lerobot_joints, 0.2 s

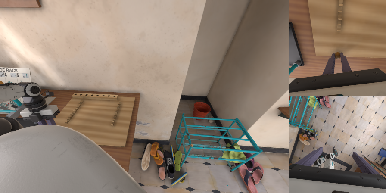R joints 30 107 -17 123 -70 93 -118, 300 -420 266, 0 0 -100, -57 -82 0, 128. L joints 85 123 -112 92 95 -76 15, 79 630 41, -14 -15 -98, 74 -67 0, 22. Torso joints 395. Base. Head 40 40. Camera 135 55 574, 59 49 -64, 64 -77 0
{"right_j1.pos": 30.1, "right_j2.pos": 106.8, "right_j3.pos": -17.4, "right_j4.pos": 123.3, "right_j5.pos": -70.3, "right_j6.pos": 93.0, "right_j7.pos": -118.2, "right_grip.pos": 100, "left_j1.pos": 85.3, "left_j2.pos": 123.3, "left_j3.pos": -112.0, "left_j4.pos": 92.5, "left_j5.pos": 95.0, "left_j6.pos": -75.5, "left_j7.pos": 14.9, "left_grip.pos": 17, "t1.pos": 395.3, "forward.pos": 0.0, "left.pos": 0.0, "turn_left.pos": 0.0, "pan.pos": 40.0, "tilt.pos": 39.9}

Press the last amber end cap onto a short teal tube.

{"right_j1.pos": 30.1, "right_j2.pos": 106.8, "right_j3.pos": -17.5, "right_j4.pos": 123.3, "right_j5.pos": -70.3, "right_j6.pos": 93.0, "right_j7.pos": -118.2, "right_grip.pos": 100, "left_j1.pos": 82.5, "left_j2.pos": 125.9, "left_j3.pos": -103.9, "left_j4.pos": 95.1, "left_j5.pos": 95.9, "left_j6.pos": -81.2, "left_j7.pos": 14.1, "left_grip.pos": 0, "t1.pos": 395.3, "forward.pos": 0.0, "left.pos": 0.0, "turn_left.pos": 0.0, "pan.pos": 39.9, "tilt.pos": 39.9}
